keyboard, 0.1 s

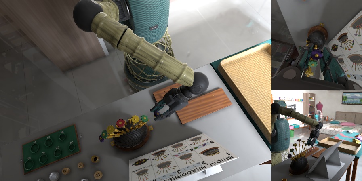R -1 795 256, -65 71 -26, 36 -1 -93, 33. Base. Camera 1001, -12 90 43, 99 13 0

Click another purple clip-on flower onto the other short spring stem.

> a8 f4 s4 x10
